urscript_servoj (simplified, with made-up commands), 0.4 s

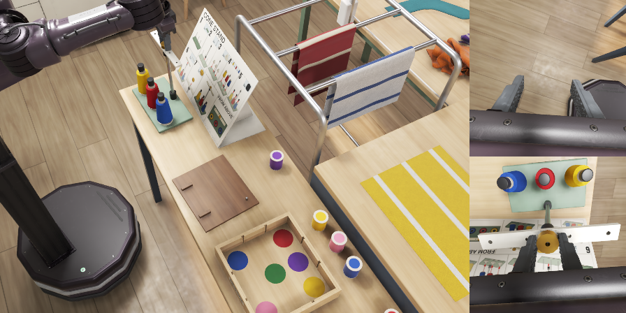R joints 100 25 -109 85 -76 10 161, 530 -119 277, 0 0 -100, 20 98 0, 29. L joints 60 117 -124 120 -4 -8 -104, 228 478 133, 42 0 -91, 0 -100 0, 64. Torso joints 884. Base. Camera -126 -1197 1327, 39 44 -81, 74 -67 0
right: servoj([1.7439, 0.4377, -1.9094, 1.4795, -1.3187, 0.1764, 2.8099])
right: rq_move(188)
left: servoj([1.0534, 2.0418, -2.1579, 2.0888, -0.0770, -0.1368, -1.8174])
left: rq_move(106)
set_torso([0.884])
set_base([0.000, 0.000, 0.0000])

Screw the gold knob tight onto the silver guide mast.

right: servoj([1.7446, 0.4348, -1.9101, 1.4751, -1.3201, 0.1788, 2.8083])
right: rq_move(153)
set_base([0.000, 0.000, 0.0002])
